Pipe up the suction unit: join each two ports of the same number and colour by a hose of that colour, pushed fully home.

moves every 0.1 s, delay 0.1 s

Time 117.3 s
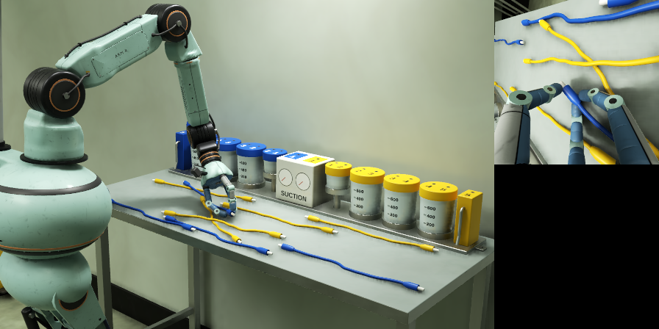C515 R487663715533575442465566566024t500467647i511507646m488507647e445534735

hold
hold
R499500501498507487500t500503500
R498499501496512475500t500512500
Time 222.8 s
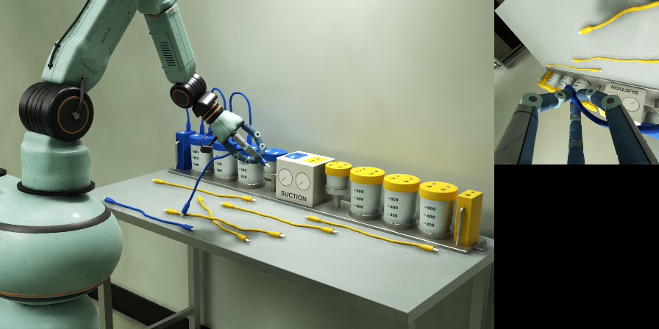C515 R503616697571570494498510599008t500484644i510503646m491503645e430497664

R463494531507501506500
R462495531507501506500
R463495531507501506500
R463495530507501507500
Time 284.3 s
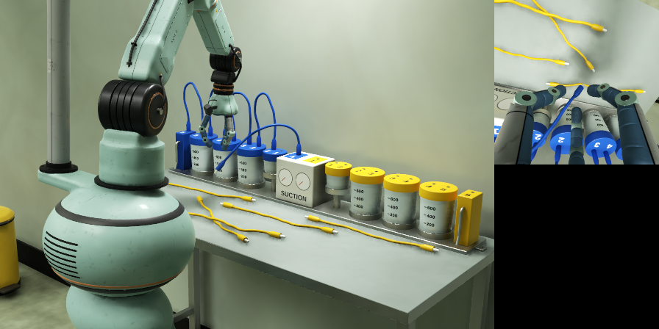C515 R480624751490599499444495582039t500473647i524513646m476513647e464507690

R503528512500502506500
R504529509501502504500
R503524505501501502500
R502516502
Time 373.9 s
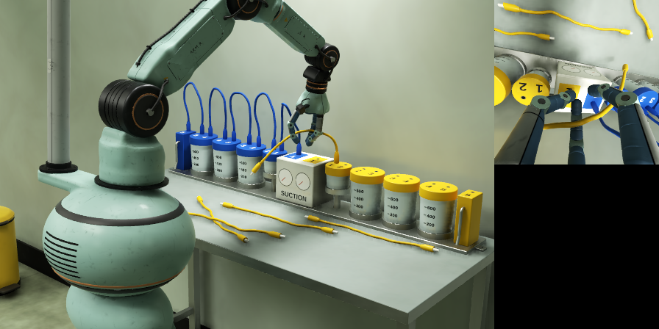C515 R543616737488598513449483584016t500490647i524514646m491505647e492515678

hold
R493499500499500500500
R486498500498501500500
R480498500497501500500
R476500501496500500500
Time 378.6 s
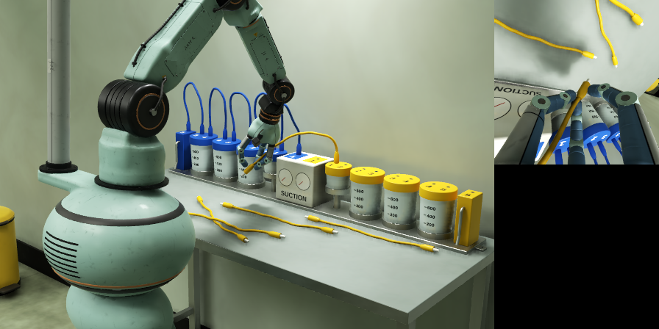C515 R506635739474594524436465568016t500490647i524514646m491505647e484511682

R497504501497497503500
R498503500497497502500
R499501500
R499500501500500501500
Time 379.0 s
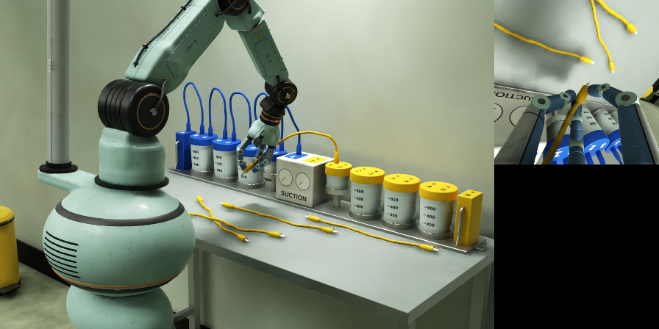C515 R505636739470593519434465567016t500490647i524514646m491505647e485513684

hold
hold
hold
R500500500500500501500t500495500i489494500m495503500
R500499500499499503500
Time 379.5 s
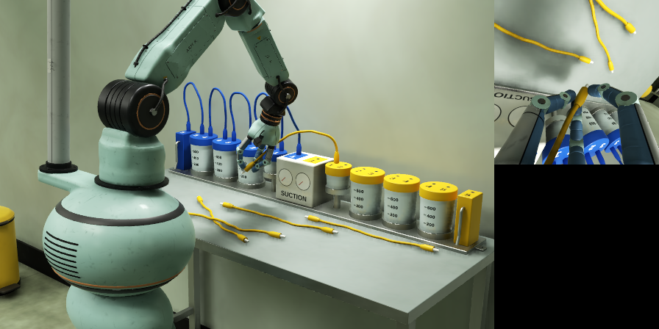C515 R504636740469593519435465567016t500490647i524514646m491505647e485513684

R500499499499499504500
R500499500500499503500t500498500
R499499500500499503500
R499500499499499503500
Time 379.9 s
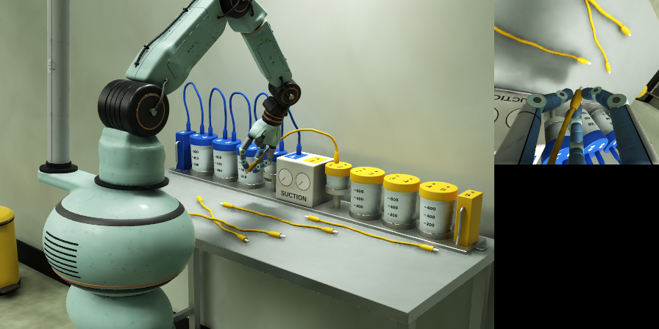C515 R504636739464592518436462567016t500485647i514508647m486508647e487515684

R500500499499499504500
hold
R500500500500500502500
hold
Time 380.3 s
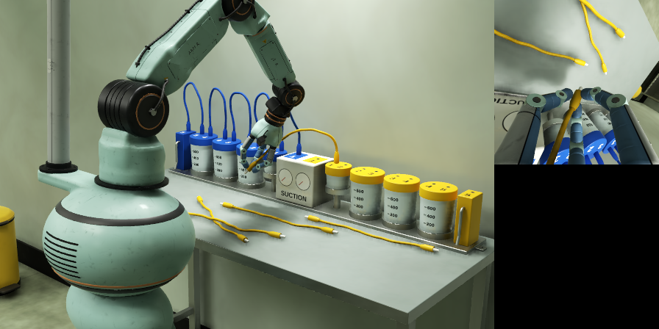C515 R504636739460590517437460566016t500484647i514508647m486508647e488516684

hold
hold
Rt500505500i496497500m504498500
hold
Rt500501499i499499499m501500499
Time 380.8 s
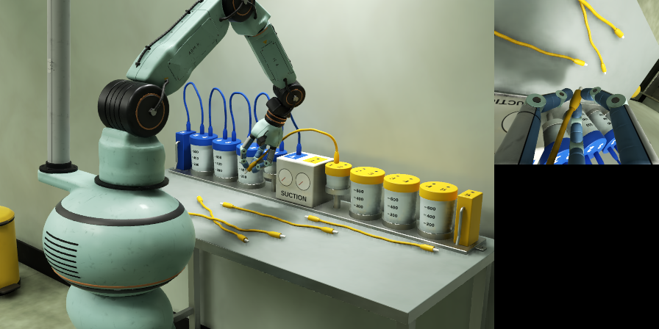C515 R504635739460590517437459566014t500486647i513508647m487507647e488516684

Rt500514491i482489487m519489487
Rt500526482i468482473m532481473
Rt500531477i463479464m537479464
Rt500534473i461477458m539477458
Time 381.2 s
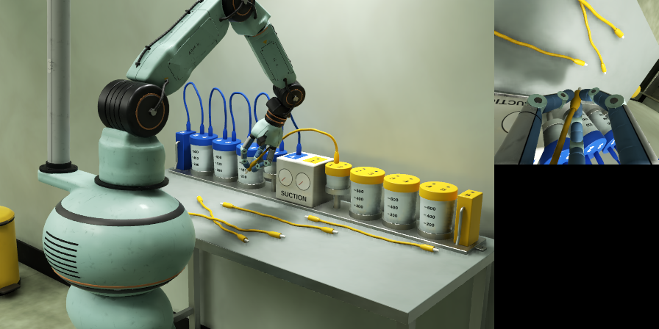C515 R504635739460590517437459566009t500488645i511507645m489506645e488516684

Rt500534473i461477457m539477457
Rm539476457
hold
hold
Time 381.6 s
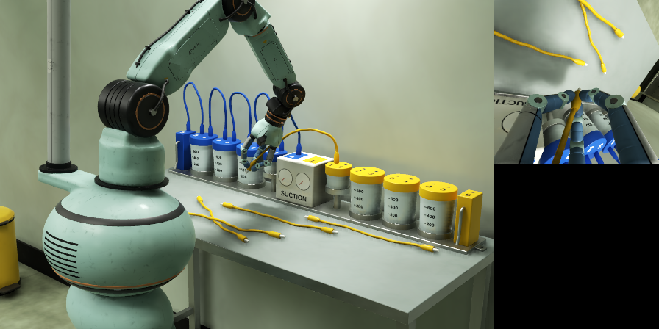C515 R504635739460590517437459566008t500489645i510507645m490506645e488516684

hold
hold
hold
hold
hold
hold
hold
hold
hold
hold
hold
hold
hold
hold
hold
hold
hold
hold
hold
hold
Ri460476456
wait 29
Rt500533474i461476456m539475457
hold
hold
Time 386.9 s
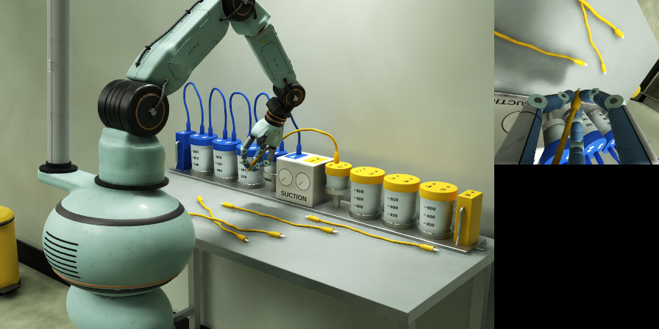C515 R504635739460590517437459566008t500489645i510507645m490506645e488516684

hold
hold
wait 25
Rt500525484i469480472m530480473
Rt500508496i489493494m510493494
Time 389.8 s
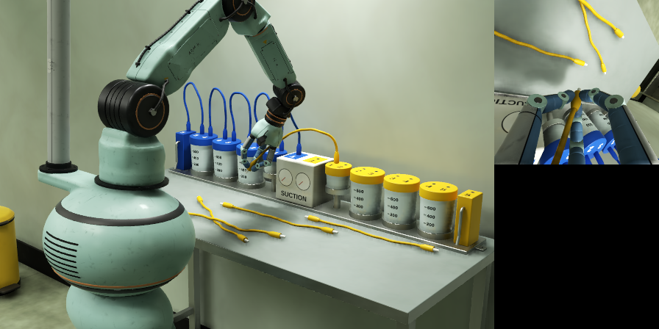C515 R504635739460590517437459566008t500488645i510507645m490506645e488516684

R500499500t500499500i499500500m501500500
Rt500501500i499500500m501500500
R501499500t500502499
R503499501
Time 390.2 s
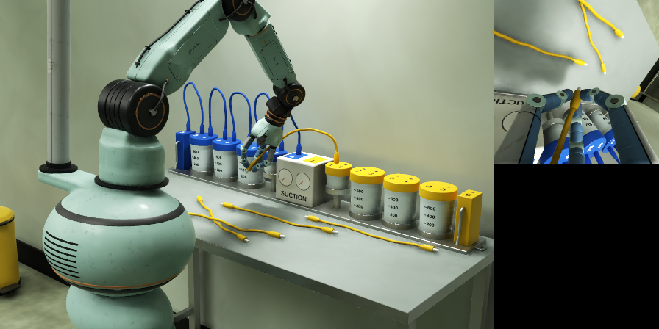C515 R504635739460590517437459566012t500486646i512507646m487507646e488516684

R504499501
R503499501t500503498m503498498
R502499500t500504498m504498498
Ri497498498
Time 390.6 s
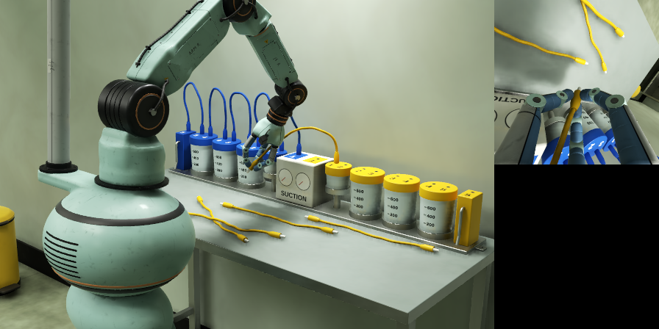C515 R505635739460590517437459566012t500486646i512508646m487507646e488517684

Rt500504498m505498497
Rt500505498
Ri496498498m506497497
Rt500505498i496497498
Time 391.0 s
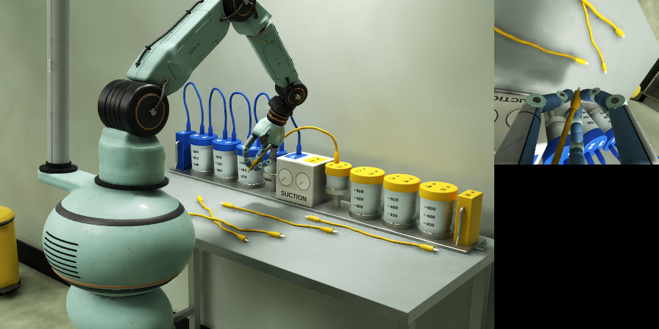C515 R505635739460590517437459566012t500487645i512508646m488507646e488517684

Rt500503498i497498498m504497497
hold
hold
hold
R500499500m505497498
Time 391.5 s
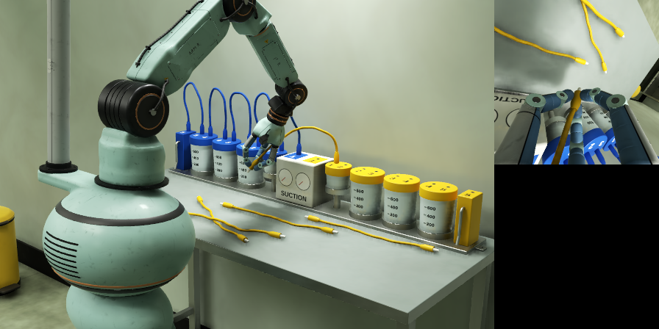C515 R505635739460590517437459566012t500486645i512508645m488507645e488517684

R501499500
R501499500t500503498
Rm505497497
hold
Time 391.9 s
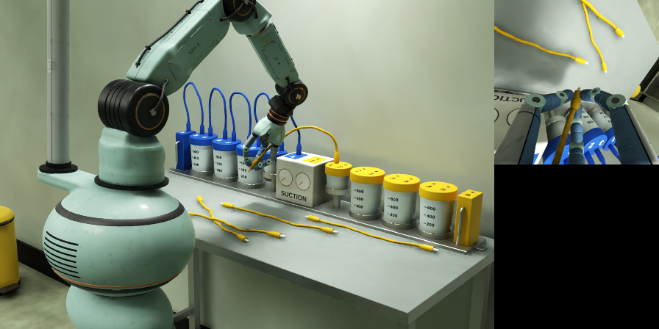C515 R506634739460590517437459566012t500486645i512508645m488507645e488517684

Ri497498498
Rt500504498
hold
hold
